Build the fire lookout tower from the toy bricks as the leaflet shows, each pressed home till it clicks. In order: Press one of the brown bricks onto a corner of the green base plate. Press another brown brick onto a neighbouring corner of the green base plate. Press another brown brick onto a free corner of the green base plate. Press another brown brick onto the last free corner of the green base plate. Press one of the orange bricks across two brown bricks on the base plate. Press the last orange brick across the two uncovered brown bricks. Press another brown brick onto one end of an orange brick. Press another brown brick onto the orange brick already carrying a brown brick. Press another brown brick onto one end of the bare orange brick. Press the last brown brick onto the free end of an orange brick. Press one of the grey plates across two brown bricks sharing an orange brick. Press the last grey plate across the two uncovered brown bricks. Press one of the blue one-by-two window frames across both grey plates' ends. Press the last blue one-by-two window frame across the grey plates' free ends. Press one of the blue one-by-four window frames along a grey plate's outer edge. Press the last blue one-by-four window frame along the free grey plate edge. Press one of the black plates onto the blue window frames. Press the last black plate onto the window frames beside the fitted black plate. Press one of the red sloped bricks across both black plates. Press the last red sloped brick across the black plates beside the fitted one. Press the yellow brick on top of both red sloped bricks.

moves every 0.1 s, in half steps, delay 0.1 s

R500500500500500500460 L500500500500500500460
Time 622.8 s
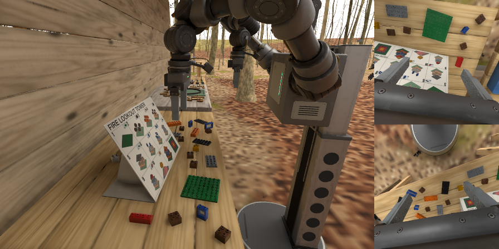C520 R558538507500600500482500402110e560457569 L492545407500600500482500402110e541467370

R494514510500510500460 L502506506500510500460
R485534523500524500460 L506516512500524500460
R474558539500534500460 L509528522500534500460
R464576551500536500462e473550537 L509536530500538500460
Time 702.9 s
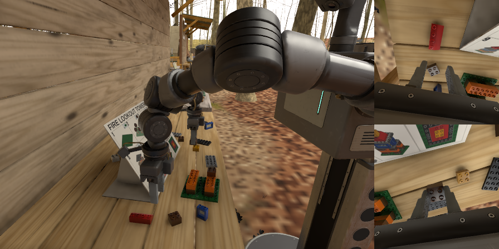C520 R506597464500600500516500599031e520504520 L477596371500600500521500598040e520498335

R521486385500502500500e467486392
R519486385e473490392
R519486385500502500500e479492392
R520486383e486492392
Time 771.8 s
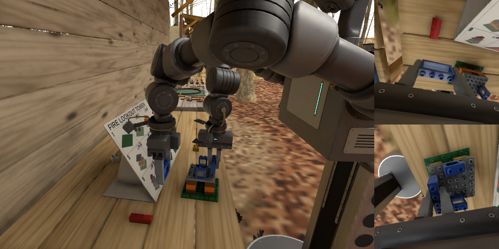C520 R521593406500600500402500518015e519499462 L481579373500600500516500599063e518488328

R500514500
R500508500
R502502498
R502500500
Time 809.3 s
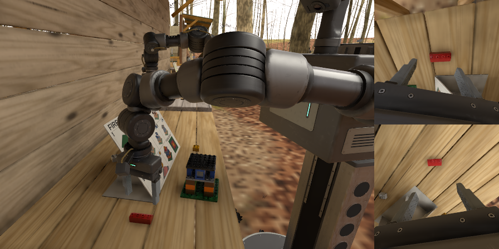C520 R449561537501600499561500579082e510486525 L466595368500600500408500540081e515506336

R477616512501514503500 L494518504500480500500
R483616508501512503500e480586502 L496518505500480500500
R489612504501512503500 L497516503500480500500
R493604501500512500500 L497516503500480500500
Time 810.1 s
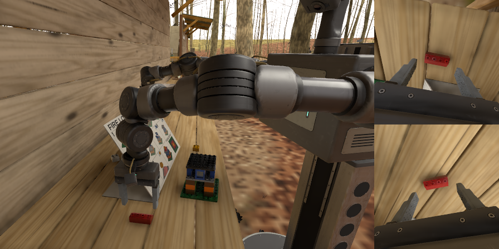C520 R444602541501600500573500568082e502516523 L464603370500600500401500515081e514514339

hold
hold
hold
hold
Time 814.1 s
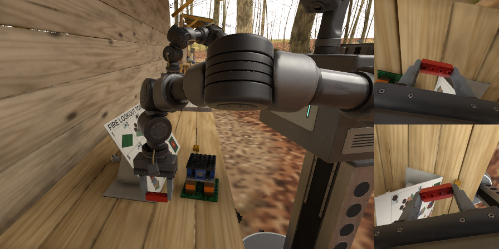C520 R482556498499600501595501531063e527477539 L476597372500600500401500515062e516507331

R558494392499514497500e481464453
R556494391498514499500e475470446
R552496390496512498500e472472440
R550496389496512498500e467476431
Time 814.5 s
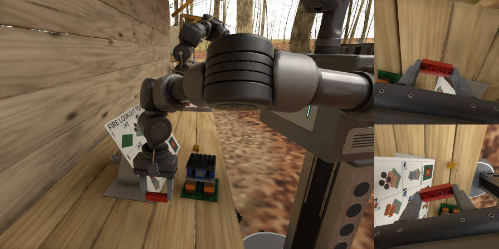C520 R493554477499600501598501521063e524470530 L476597372500600500401500515062e516506331

R548496388499514497500e461480424
R547496387499514497500e462480416
R544496384499514497500e466478407
R539496384498514499500e471478400
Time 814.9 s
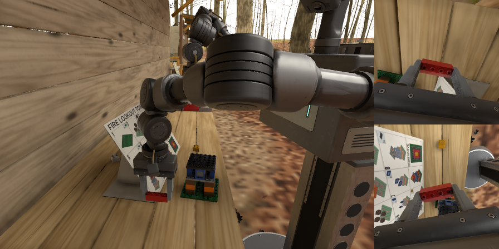C520 R503553455499600501599500512063e517465515 L476597372500600500401500515062e516506331

R535496382498514499500e476480394
R529498382498514499500e478486390
R523502381498514499500e481492387
R517512385498512499500e481504387
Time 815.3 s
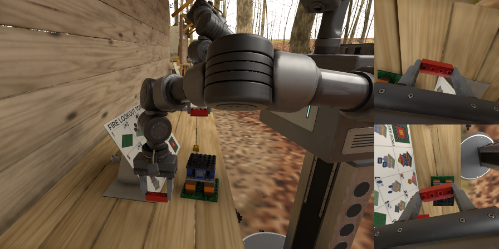C520 R509553432499600501600501502063e512461493 L476597372500600500401500515062e516507331

R509528388498512499500e481516387
R503552401498514499500e475536396
R498578423498514499500e469554410
R496596448498514499500e465568430
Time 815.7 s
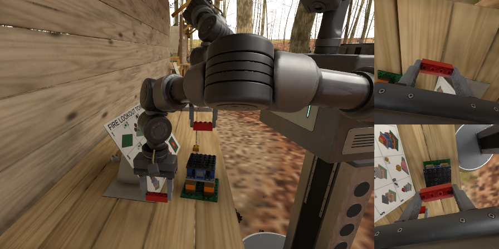C520 R511560411500600501600500492063e508463470 L476597372500600500401500515062e516506331

R496602470497514501500e466572448
R499590487499512502500
R500572496499510502500
R501546498500508500500
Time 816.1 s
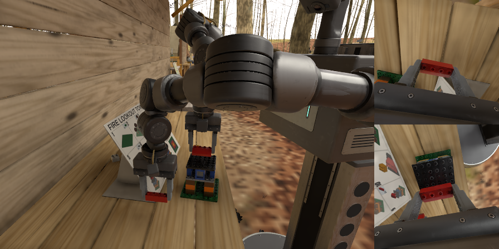C520 R510579405500600501599500483063e502477458 L476597372500600500401500515062e516507331

R500522500
hold
hold
hold
R500502500
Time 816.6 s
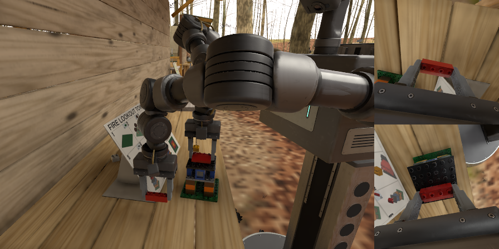C520 R510583405500600500598500481063e500482457 L476597372500600500401500515062e516507331

R497506501
R497510501
R500510500
R503508499
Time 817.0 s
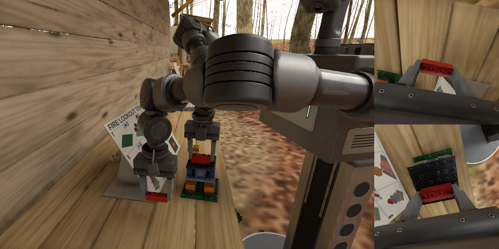C520 R510585405500600500598500480063e499483457 L476597372500600500401500515062e516507331

hold
hold
R501502503
R499500502
R497502503
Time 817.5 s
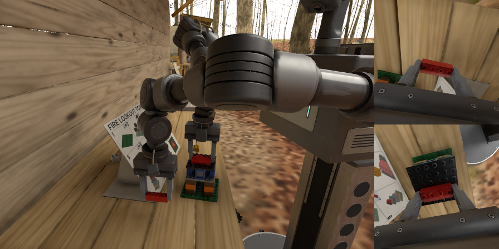C520 R510585405500600500598500481063e499483456 L476597372500600500401500515062e516507331

R496502498
R499504497
R499514497
R501524498
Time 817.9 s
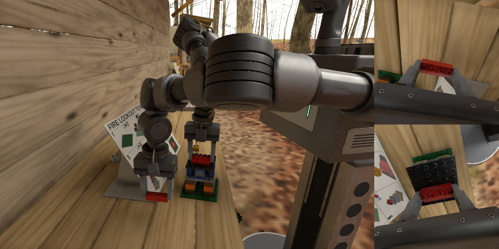C520 R510585405500600501598500481063e499484456 L476597372500600500401500515062e516507331

R502526501
R502518501
R502510501
R502502501
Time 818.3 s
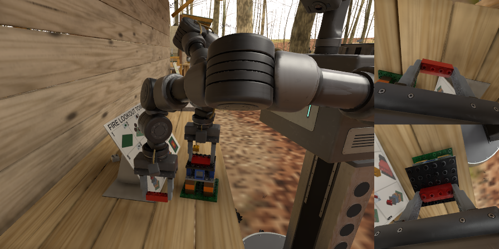C520 R510586405499600500598501480063e499484456 L476597372500600500401500515062e516507331

hold
hold
hold
hold
hold
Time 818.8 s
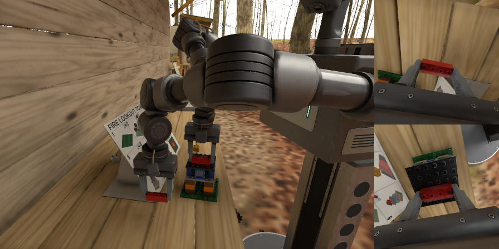C520 R510586405499600500598501481063e499484456 L476597372500600500401500515062e516507331

R500500500500500500510
hold
hold
hold
R503486499 L502492501
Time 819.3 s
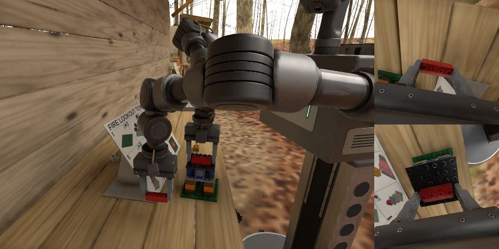C520 R510586405499600500598501481073e499484456 L476597372500600500401500515062e516507331

R501462498e511468509 L505478504
R501448518500498500500e514456528 L512462514e506466502
R501452548e509458556 L524454526500502500500e507452509
R501474579500498500500e501474579 L535454539e507452514
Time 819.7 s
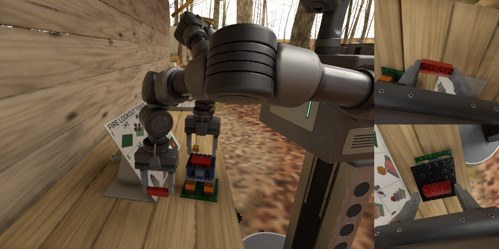C520 R510579407499600500598501481073e500479458 L478592374500600501401500515062e516503331

R500500596e492494588 L542458549
R501522603501498498500e489510591 L545462552e506464522
R501528605501498498500e490518594 L547462553500502500500e508456527
R501530605500498500500e494522595 L549464554e509458530
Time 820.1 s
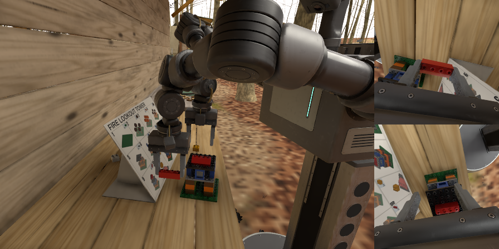C520 R510579426500600500598500483073e500477475 L486584383499600500401499516062e518495334

R501530605500498500500e499524598 L549464554
R502530606500498500500e506526598 L549464554501502498500
R500530605500498500500 L548466551
R501530605502498501500 L548464551
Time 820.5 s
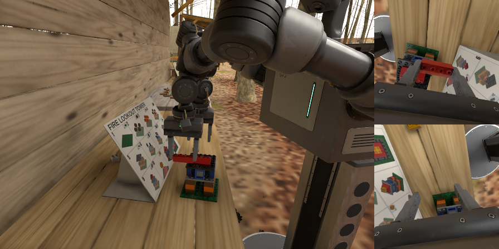C520 R510586448500600500599500484073e499482495 L496576394499600500401499517062e519487340

R501530603502498501500 L547464553500502500500
R501530603500498500500 L549468554e518458545
R501530603500498500500e544558619 L549478552e517460547
R501534598 L543498547
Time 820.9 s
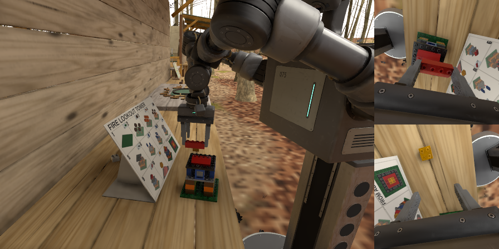C520 R510592469500600499599500486073e504490518 L505570405499600500402499518062e521481347

R502538586502498501500 L530524532501502498500
R499544563 L515544515
R498544534502498501500e517552536 L505546504
R499534513e505542519 L500534500
